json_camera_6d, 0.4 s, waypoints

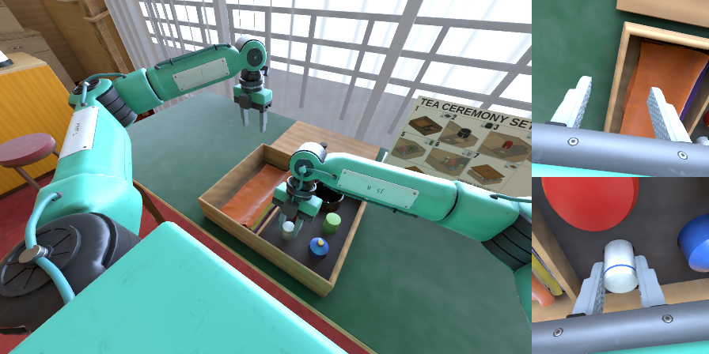R 61 142 526, -15 85 51, 83 39 -40, 31. L -40 -173 643, 0 69 72, 83 40 -39, 60. Base. Camera 531, 0 -70 -72
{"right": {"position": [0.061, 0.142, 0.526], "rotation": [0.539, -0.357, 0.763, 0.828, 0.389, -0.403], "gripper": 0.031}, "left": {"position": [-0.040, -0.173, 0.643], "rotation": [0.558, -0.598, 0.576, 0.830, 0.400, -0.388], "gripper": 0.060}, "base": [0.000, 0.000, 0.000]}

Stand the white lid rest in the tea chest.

{"right": {"position": [0.060, 0.150, 0.533], "rotation": [0.539, -0.357, 0.763, 0.828, 0.389, -0.403], "gripper": 0.024}, "left": {"position": [-0.040, -0.173, 0.643], "rotation": [0.558, -0.598, 0.576, 0.830, 0.401, -0.388], "gripper": 0.060}, "base": [0.000, 0.000, -0.001]}
